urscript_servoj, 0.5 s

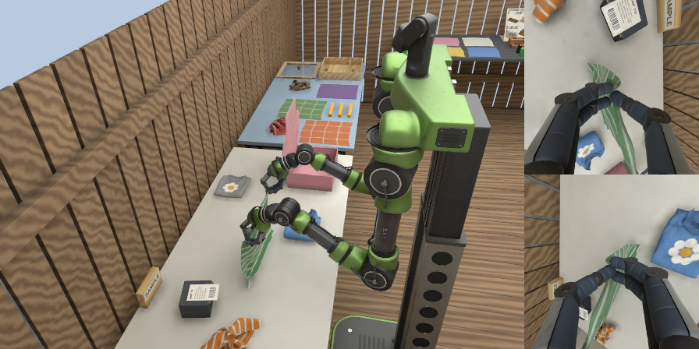R joints 0 -8 126 16 -56 155, 539 -200 253, 41 0 -91, -86 -34 -39, 0, tips 0 -4 141, 12 6 144, -12 6 145. L joints -15 -6 124 0 -54 171, 540 114 253, 42 -1 -91, 85 -35 39, 0, tips 0 6 142, 12 -6 144, -12 -7 144. Torso joints 736. Base. Camera 152 1161 1299, 24 -79 -56, -97 -24 -7
servoj([0.0077, -0.1409, 2.2013, 0.2721, -0.9831, 2.7128]) # right
rq_move(255) # right
set_thumb([0.000, -0.004, 0.141]) # right
set_index([0.012, 0.006, 0.144]) # right
set_middle([-0.012, 0.006, 0.145]) # right
servoj([-0.2588, -0.1118, 2.1694, -0.0015, -0.9444, 2.9869]) # left
rq_move(255) # left
set_thumb([0.000, 0.006, 0.142]) # left
set_index([0.012, -0.006, 0.144]) # left
set_middle([-0.012, -0.007, 0.144]) # left
set_torso([0.736])
set_base([0.000, 0.000, 0.0000])

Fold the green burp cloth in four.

servoj([0.0077, -0.0448, 1.9755, 0.2945, -0.8772, 2.6741]) # right
set_thumb([0.000, 0.010, 0.133]) # right
set_index([0.012, -0.008, 0.137]) # right
set_middle([-0.012, -0.007, 0.138]) # right
servoj([-0.2279, -0.0200, 1.9452, 0.0345, -0.8310, 2.9475]) # left
set_thumb([0.000, -0.009, 0.133]) # left
set_index([0.012, 0.006, 0.138]) # left
set_middle([-0.012, 0.006, 0.138]) # left
set_base([0.000, 0.000, 0.0001])
